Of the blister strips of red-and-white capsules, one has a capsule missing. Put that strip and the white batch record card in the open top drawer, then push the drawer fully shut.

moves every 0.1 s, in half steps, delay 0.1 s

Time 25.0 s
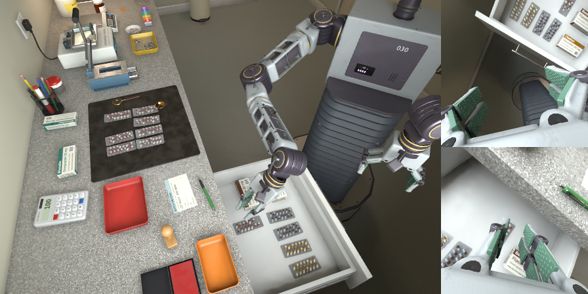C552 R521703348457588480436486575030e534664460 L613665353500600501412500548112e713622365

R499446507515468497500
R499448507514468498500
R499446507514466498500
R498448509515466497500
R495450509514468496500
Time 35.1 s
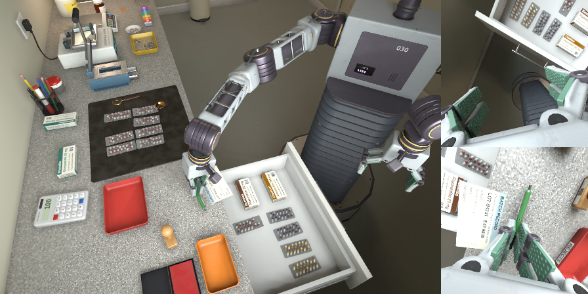C552 R480690359484598494410483459009e536644453 L613665353500600501412500548112e713622365

R502510504
R505500504500500500513
R506496505
hold
hold
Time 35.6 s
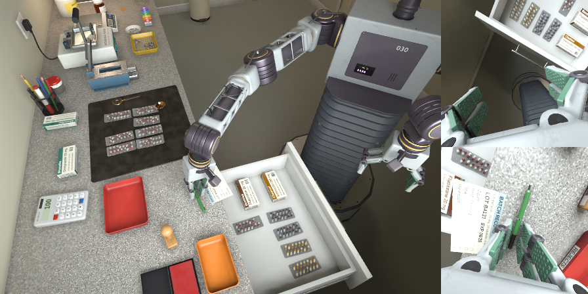C552 R479692359484598494410483459022e536644453 L613665353500600501412500548112e713622365

R505496504
R505486504
R505470504500500500523
R511458506497500503500
R521456509495500509500
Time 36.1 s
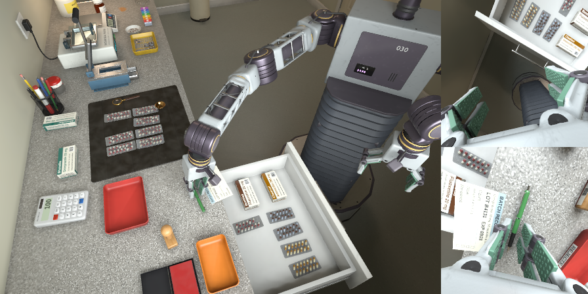C552 R479689359484598493410483459034e535643454 L613665353500600501412500548112e713622365

R524470514496500512500
R527486511494500513500e473510537
R530494511494500513500
R530494511494500513500
R534494512492500517500
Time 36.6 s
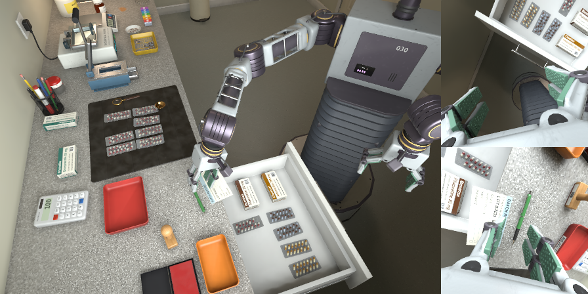C552 R486683362472595488413470461045e525646467 L613665353500600501412500548112e713622365

R543496514491500521500
R547494518490500522500
R553494520490500525500
R559494519487500528500
R563494520486498530500
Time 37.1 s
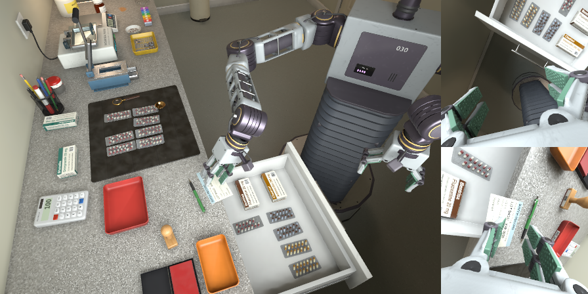C552 R498683366452585479422448465045e520650479 L613665353500600501412500548112e713622365

R561496520488498531500
R556498519487500533500
R552502516487500533500
R537514512488500531500
R518526507488500531500
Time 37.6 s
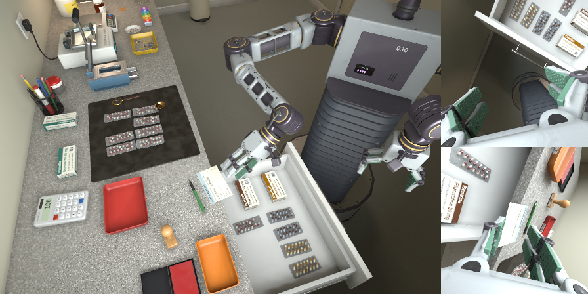C552 R511683370432566469440425472045e518652484 L613665353500600501412500548112e713622365

R503534500487500528500e505516494
R497534497488500524500
R494526498492500517500
R497518500496498512500
R500506500
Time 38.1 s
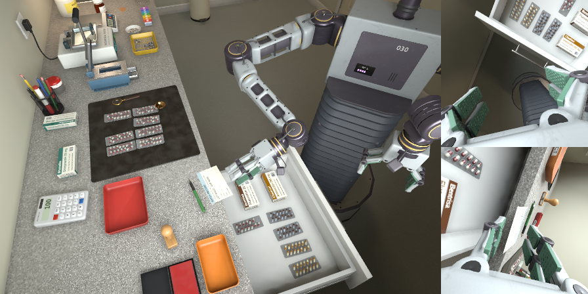C552 R512692370418544463460410482045e519657484 L613665353500600501412500548112e713622365

hold
hold
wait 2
R499496502
hold
R499496502499502502500
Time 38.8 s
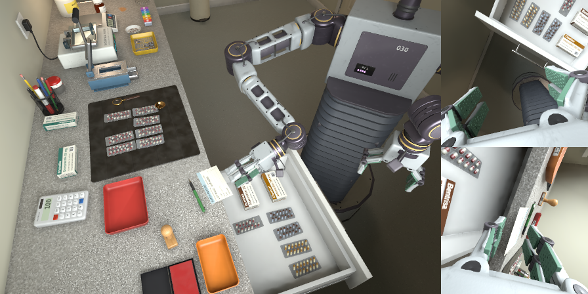C552 R512692370418543463461410482045e519657484 L613665353500600501412500548112e713622365

R502498501
R502498501500500500500
hold
R496498499
R487502497
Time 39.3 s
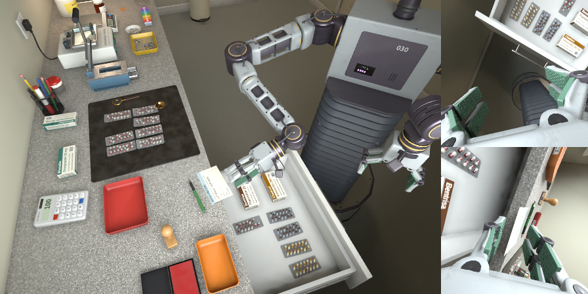C552 R511693370417543463461410482045e519657484 L613665353500600501412500548112e713622365

R477506494
R470504489500498500500
R469500488
R470496489
R481496492
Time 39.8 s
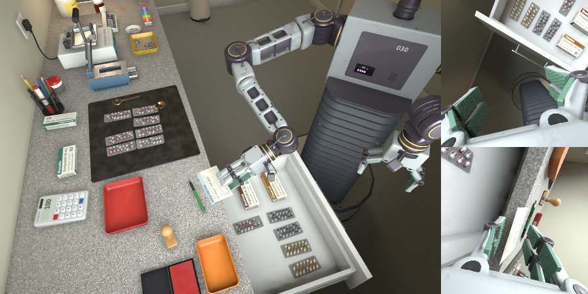C552 R503694367418543463461410482045e519658484 L613665353500600501412500548112e713622365

hold
R502492501
R502486501
R502480501499500502460
R502480501500500500460
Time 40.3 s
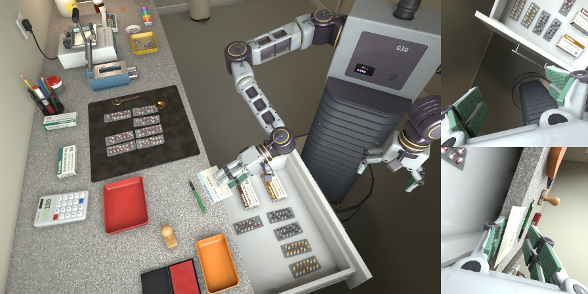C552 R502692366418542462462409482043e519657484 L613665353500600501412500548112e713622365

R502480501500500500460
R502480501500500500471
R502484501
hold
R503492503
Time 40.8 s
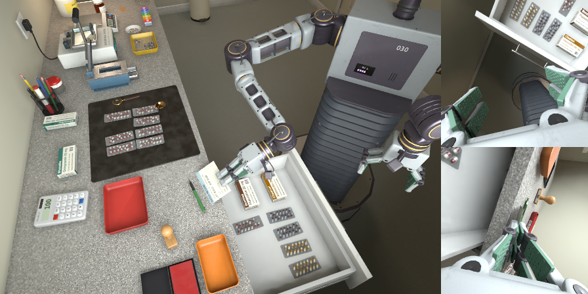C552 R502689366418543462461410482000e519656485 L613665353500600501412500548112e713622365

R509488505
R517478508e501490493
R524472512e499486494
R524472512
R521478509
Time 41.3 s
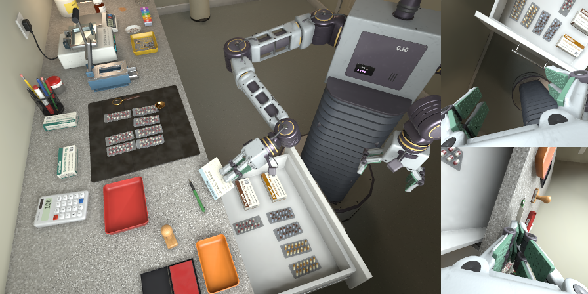C552 R506684368418543462462409482000e518654485 L613665353500600501412500548112e713622365

R513484506
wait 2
R502496501
hold
R507496495
R514496483501496498500
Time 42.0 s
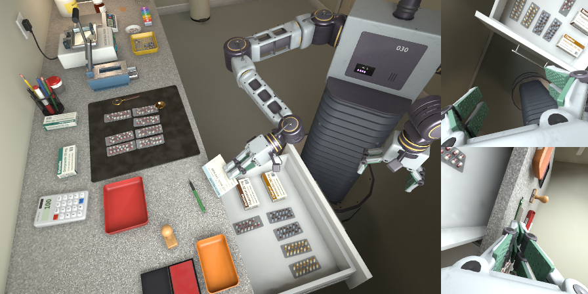C552 R508683369418543462461410482000e518653485 L613665353500600501412500548112e713622365

R529496464504490495500
R541496446506484492500
R552498432508480491500
R559498419507476488500
R564498413508474486500e530494437
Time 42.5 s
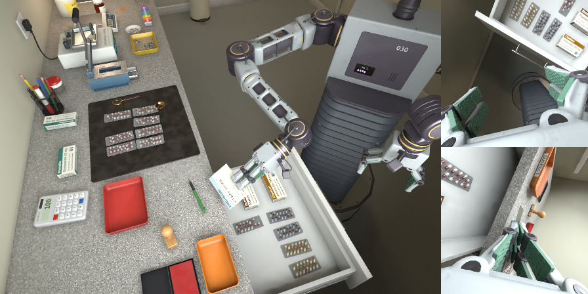C552 R516683358424548456459413474000e521654477 L613665353500600501412500548112e713622365

R569498411510472488500e533490437
R566498414509474489500
R563502415507474488500
R557510420507476488500
R546522429506480489500
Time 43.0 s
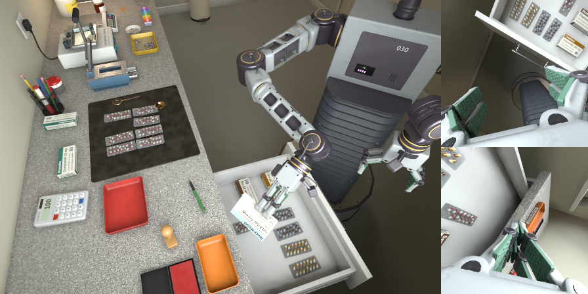C552 R534684332444562445458421455000e533652458 L613665353500600501412500548112e713622365

R532538444505482491500
R517556457504486495500
R501572467503492497500e530526475
R490588477e528530481
R483594486
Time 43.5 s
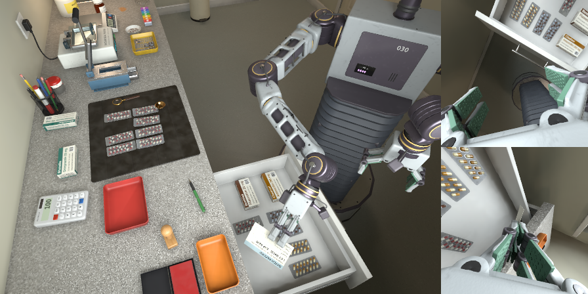C552 R540698318454567442459426447000e541658450 L613665353500600501412500548112e713622365

R481586492
R484572495
R487552497
R493538499
R496530499500498500500
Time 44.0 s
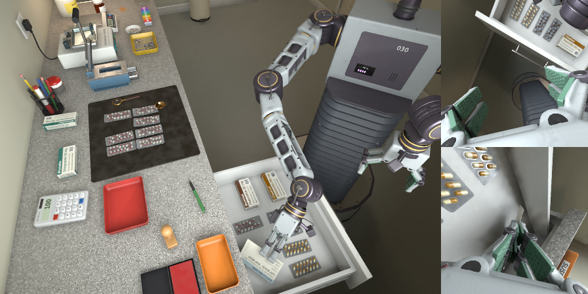C552 R536718315455567441459426447000e545665448 L613665353500600501412500548112e713622365

R496520499
R497508500
hold
hold
hold
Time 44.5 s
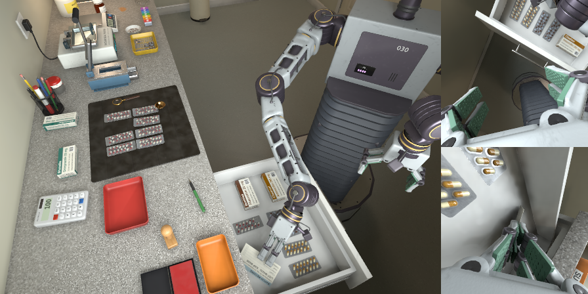C552 R535722314455567441460426446000e546667448 L613665353500600501412500548112e713622365

hold
R502502504500500500516
R503508505
R504510508
R505508509
R512500517
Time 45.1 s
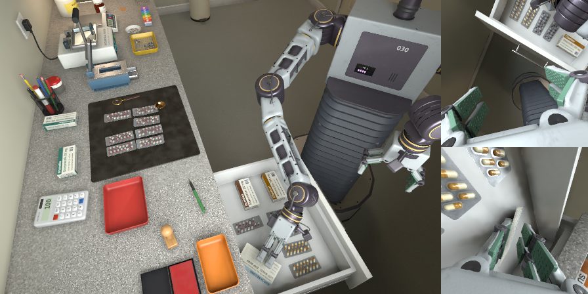C552 R536725315455567441460426446022e546668448 L613665353500600501412500548112e713622365

R518492525
R522482533e479494517
R522476540e474490520
R514458547
R503440551
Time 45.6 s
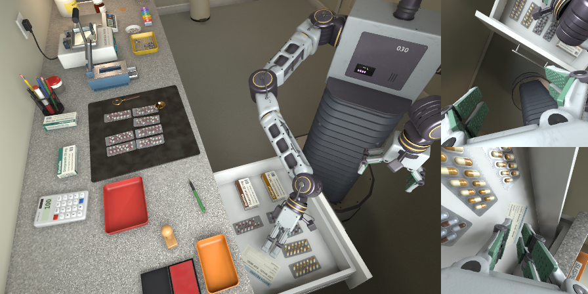C552 R540721323455567441460426447022e541667453 L613665353500600501412500548112e713622365

R495422557
R496414563
R502420568501502498500
R512432571501504498478e467472541
R527446575501506498500
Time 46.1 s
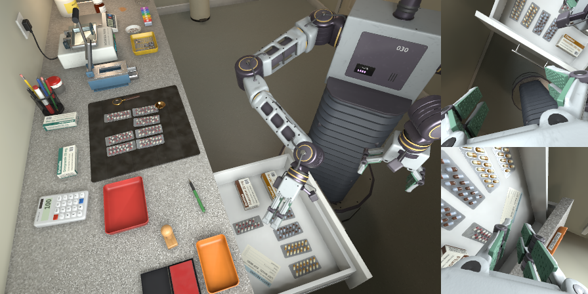C552 R541701341455567441459426447022e527659468 L613665353500600501412500548112e713622365

R541460579501508498500
R555474582503510500500
R563484584503512500500
R569490586501512498500e498500506
R569492586501512498500
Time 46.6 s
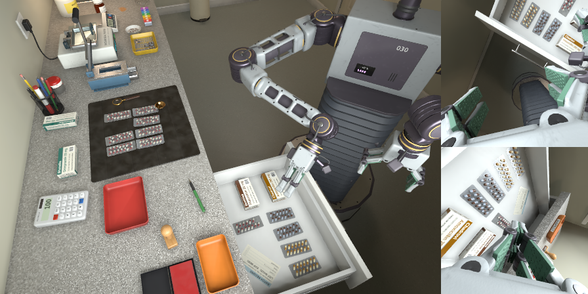C552 R553695361451568445454427450000e523658475 L613665353500600501412500548112e713622365

R569490586504512498500
R571492588504514498500
R572492586503514500500
R570492585503512500500e512512482
R569492586503512497500e512504479
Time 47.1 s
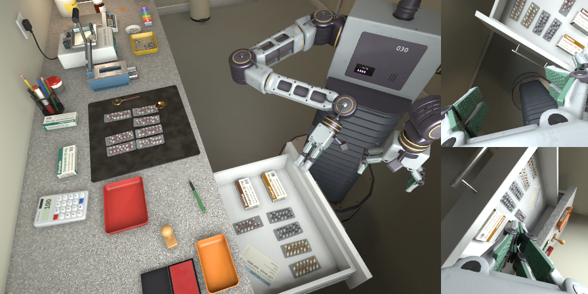C552 R573693387446569452448428454000e524660475 L613665353500600501412500548112e713622365

R566498584503512497500e514486470
R556516571503510500500e511474468
R541534554503508500500e507468472
R525564533e505468478
R507584513e507484485
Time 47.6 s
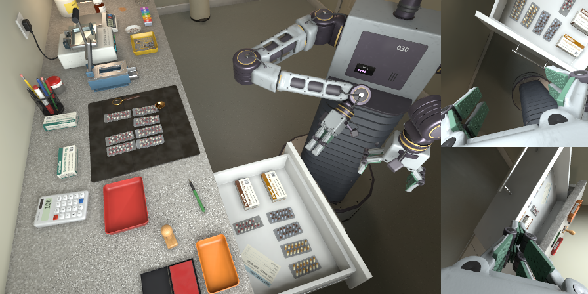C552 R585701403443570457444429458000e526654468 L613665353500600501412500548112e713622365

R498590506501502498500e504508495
R497582503e506526499
R497562503e506528502
R499540502e503518503
R502518501
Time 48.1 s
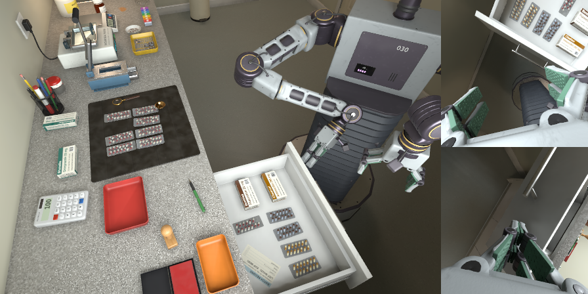C552 R584720403443571458443429458000e527658467 L613665353500600501412500548112e713622365

R502504501
hold
hold
R488496498
R474496494
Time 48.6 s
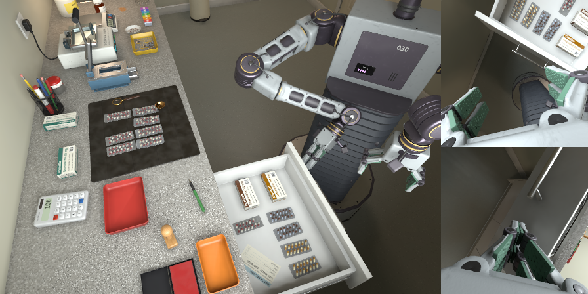C552 R584721403444571458443430458000e527659467 L613665353500600501412500548112e713622365

R461498492
R455498489499502502500
R446498487499504504500
R440500485499504504500
R430502482498508506500
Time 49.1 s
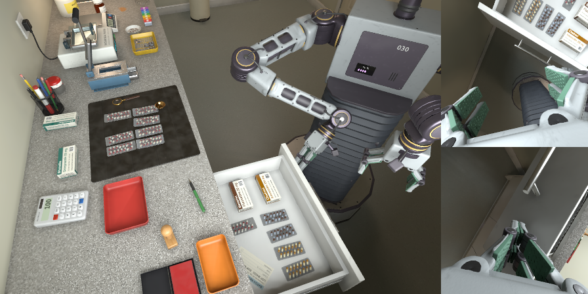C552 R573721400442570458443429459000e523657473 L613665353500600501412500548112e713622365

R419504479497510507500e487486523
R409506476495512509500
R400504471494514511500
R397506471494516511500
R396506473494516511500
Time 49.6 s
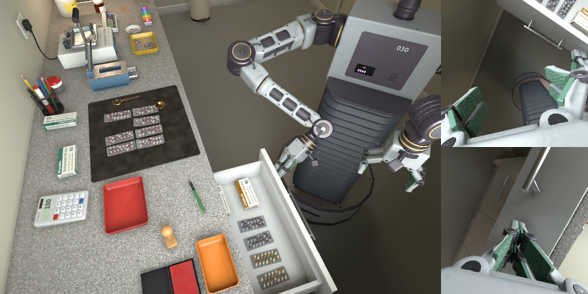C552 R548723392432563463445422469000e520654481 L613665353500600501412500548112e712622365

R400506474495514509500e498496506
R400504474495514509500e500496500
R402502472494514511500e502498494
R403504474494514511500
R412504476495512509500
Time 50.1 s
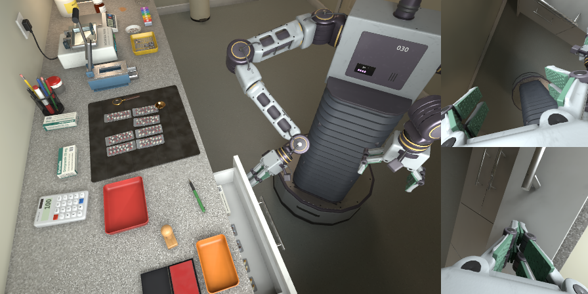C552 R521725384422555471449416480000e519653481 L613665353500600501412500548112e713622365

R422504479497510507500
R438500484498506506500
R452498487496504505500
R462498490497504503500
R465498492
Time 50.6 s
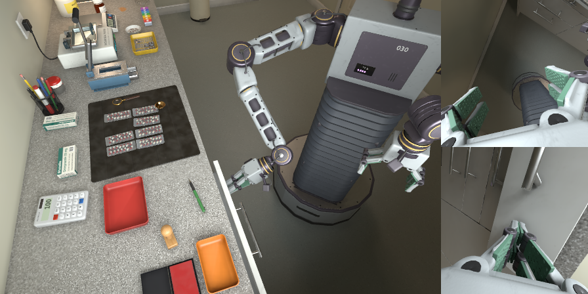C552 R506726379417550475452414485000e520655480 L613665353500600501412500548112e713622365

R463498491
R463498491
R463498491e503498490
R465496492e503498490
R463496491499500502500e502496494
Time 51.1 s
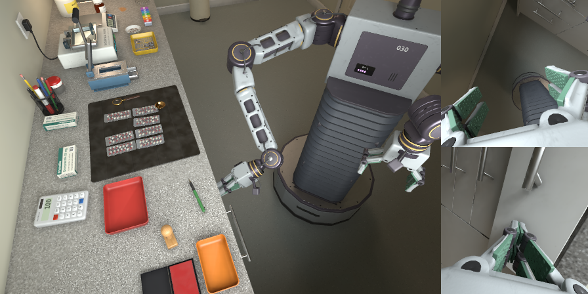C552 R496726376417550476452414485000e520654479 L613665353500600501412500548112e713622365

R465496492
R468496492
R474496494
R487496497
hold
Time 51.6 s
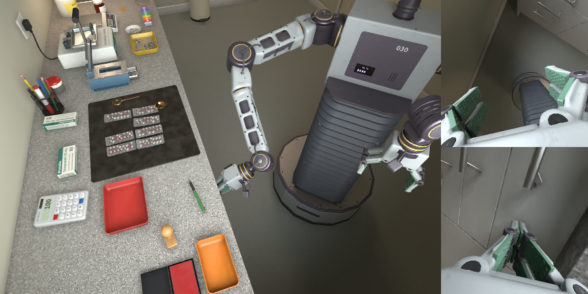C552 R488726374417550476452413486000e520654479 L613665353500600501412500548112e713622365

hold
hold
R497494497
R494496498
hold
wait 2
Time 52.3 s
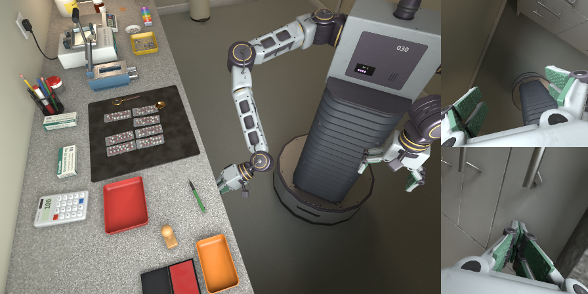C552 R488726374417550476452413486000e521654479 L613665353500600501412500548112e713622365

R504488501
R517482504
R538474510
R556466517
R572464522
R584472524500500500540
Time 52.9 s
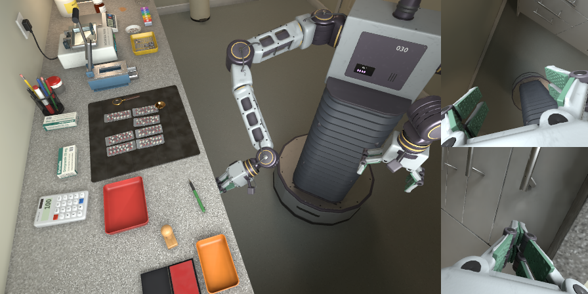C552 R496721377417550475452413486000e519652481 L613665353500600501412500548112e713622365

R581480521500500500540e503494490
R569486519500502500540
R553490514502502501540
R538492510500500500540
R521494506500500500500
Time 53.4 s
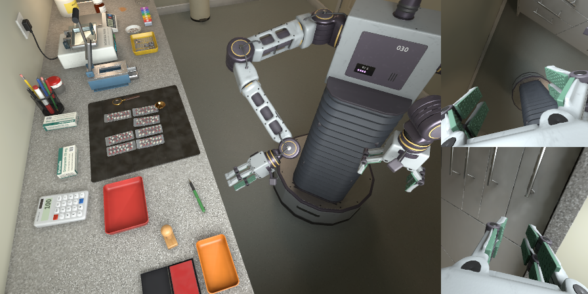C552 R514717382417549475453413486055e519651480 L613665353500600501412500548112e713622365

hold
hold
hold
hold
hold
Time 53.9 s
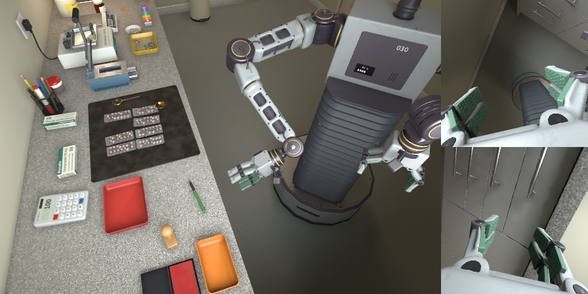C552 R515717382417550475452413486070e520651480 L613665353500600501412500548112e713622365

hold
hold
hold
hold
hold
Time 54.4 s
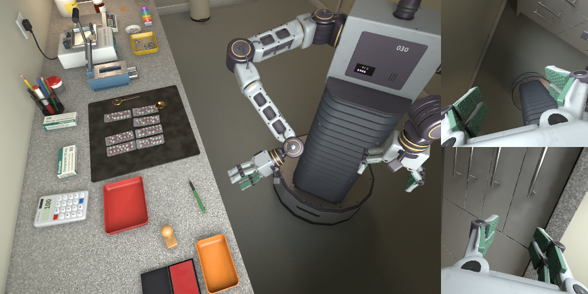C552 R515717382417550475452413486070e520651480 L613665353500600501412500548112e713622365

done
